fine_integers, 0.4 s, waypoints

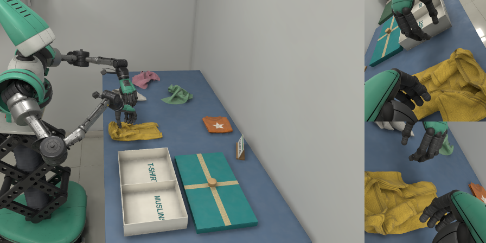R 474 -130 130, 0 1 -100, 62 78 1, 37, tips 15 21 124, 21 73 126, 4 73 125, -12 73 122, -28 75 109. L 496 73 124, 0 0 -100, -32 95 0, 37, tips 15 -21 124, 21 -73 125, 4 -73 125, -12 -74 122, -28 -75 109. Base. Camera 428 -1508 990, 21 83 -52, 98 -20 7
47356,-12957,13004,10363,29651,91,3739,1490,2064,12431,2131,7332,12570,404,7275,12505,-1246,7346,12170,-2804,7501,10886,49608,7314,12434,-5078,31000,-43,3730,1482,-2063,12410,2122,-7279,12518,412,-7307,12510,-1242,-7362,12161,-2772,-7546,10917,0,0,0

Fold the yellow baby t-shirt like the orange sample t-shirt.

46118,-11666,11269,13447,28336,-22,3735,1503,2040,12433,2128,7339,12568,406,7283,12502,-1244,7353,12167,-2800,7520,10885,45764,6079,10588,-12138,29031,-33,3710,1496,-2043,12411,2120,-7285,12515,415,-7347,12507,-1239,-7314,12156,-2768,-7564,10916,-4,-1,0
